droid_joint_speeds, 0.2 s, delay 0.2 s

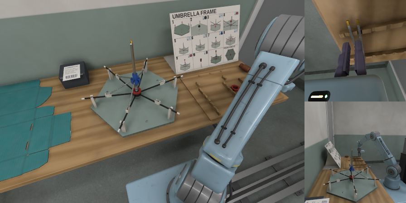R joints 54 32 -13 88 -12 72 0, 311 -486 798, 0 0 -100, 100 1 0, 10. Torso joints 282. Base. Camera 14 159 1267, 63 -22 -75, -33 -95 0

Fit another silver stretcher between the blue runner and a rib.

[0.02, 0.02, 0.00, 0.02, 0.02, -0.05, 0.00, 0.86, 0.000, 0.000, 0.000, 0.00]
